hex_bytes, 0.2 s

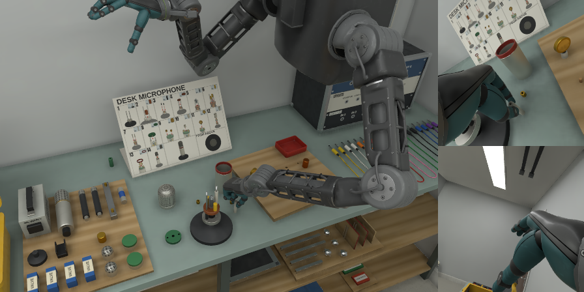R -251 380 926, -57 57 -59, -59 -79 -19, 96, tips 15 -12 123, 21 106 124, 4 106 125, -13 107 122. L 74 961 911, -4 100 4, 69 5 -72, 0, tips 15 -36 124, 16 -57 125, 7 -45 65, -10 -42 58. Base. Camera 1009, 1 62 78, 100 -2 0

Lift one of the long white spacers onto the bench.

800800800800800800000800800800800800800800800800800800800800800800800800800FC47F684D80D7F57BD80E800800800800800800800800800
